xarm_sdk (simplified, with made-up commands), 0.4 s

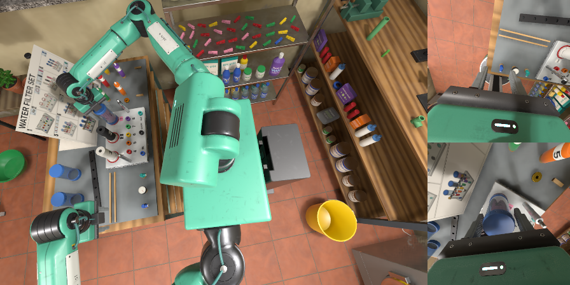R 563 -359 1033, 0 0 -100, -73 -68 0, 69. L 465 118 1130, 0 0 -100, 11 -99 0, 50. Base. Camera 73 113 1836, -2 -31 -95, -99 10 -1
right.set_servo_cartesian([562.9, -359.3, 1033.0, -179.9, 0.1, -46.8])
right.set_gripper_position(535)
left.set_servo_cartesian([465.2, 118.1, 1129.8, -180.0, 0.2, 6.2])
left.set_gripper_position(385)
base.move(0.0, 0.0, 0.0)

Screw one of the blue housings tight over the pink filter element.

right.set_servo_cartesian([563.0, -358.9, 1032.6, -179.8, 0.3, 4.1])
left.set_servo_cartesian([465.2, 118.1, 1129.7, -180.0, 0.2, 6.1])
